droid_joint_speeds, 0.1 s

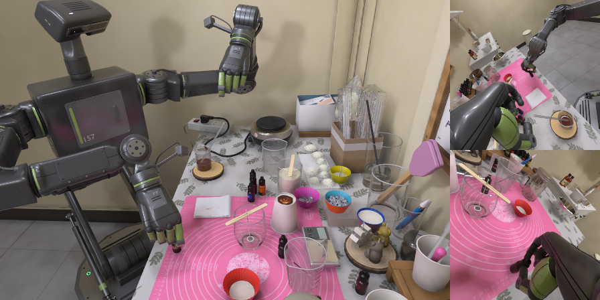R joints 88 20 -90 101 -128 88 -91, 516 -16 37, 0 1 -100, 99 -13 -1, 5, tips 18 32 106, 18 60 108, 6 45 63, -10 43 56, -22 42 51. L joints 74 68 -24 107 117 -104 3, 343 291 263, -17 -13 -98, -64 77 1, 20, tips 17 -22 107, 17 -72 108, 7 -44 74, -10 -41 66, -22 -39 59. Torso joints 235. Camera 1001 -206 550, -70 52 -49, 62 78 -7

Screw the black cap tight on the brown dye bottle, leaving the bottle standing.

[-0.06, -0.50, 0.07, -0.57, 0.16, 0.94, 1.29, 1.00, 0.000, 0.000, 0.000, 0.000, 0.000, 0.000, 0.000, 0.000, 0.000, 0.000, 0.000, 0.000, 0.000, 0.000, 0.000, 0.01, -0.01, 0.00, 0.00, 0.00, 0.00, 0.01, 0.79, 0.000, 0.000, 0.000, 0.000, 0.000, 0.000, 0.000, 0.000, 0.000, 0.000, 0.000, 0.000, 0.000, 0.000, 0.000, 0.000]
